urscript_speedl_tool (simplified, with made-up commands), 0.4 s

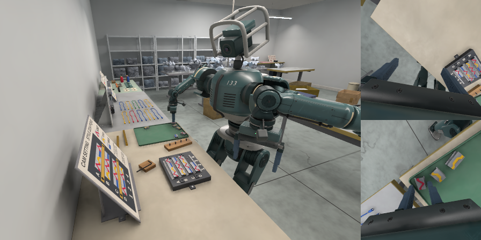R -55 530 1296, 0 100 0, 0 0 -100, 34. L 237 341 481, 0 100 0, -82 0 57, 110. Base. Camera 574, 0 38 92, 100 0 0

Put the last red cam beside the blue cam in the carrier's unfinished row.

right: speedl(in_tool([-0.001, -0.003, 0.036, 0.00, 0.00, -0.02]), a=5)
right: rq_move(176)
left: speedl(in_tool([0.000, 0.000, 0.000, 0.00, 0.00, 0.00]), a=5)
left: rq_move(0)
set_base([0.000, 0.000, 0.000])
